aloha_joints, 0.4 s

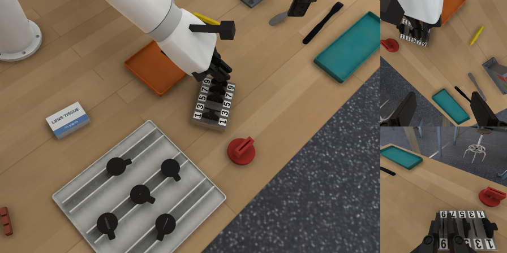R joints 127 56 -77 144 145 38 -97, 439 -17 74, 60 48 -64, 63 -78 0, 11. L joints 33 -7 -6 127 1 59 -96, 445 129 219, 1 -4 -100, -84 54 -3, 89. Camera 712 -358 668, -30 31 -90, 60 79 7
[0.577, -0.124, -0.105, 2.209, 0.021, 1.031, -1.683, 1.00, 2.220, 0.977, -1.336, 2.520, 2.536, 0.668, -1.699, 0.12]

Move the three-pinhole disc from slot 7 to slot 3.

[0.577, -0.124, -0.105, 2.209, 0.021, 1.031, -1.683, 1.00, 2.235, 0.909, -1.427, 2.539, 2.430, 0.658, -1.698, 0.12]
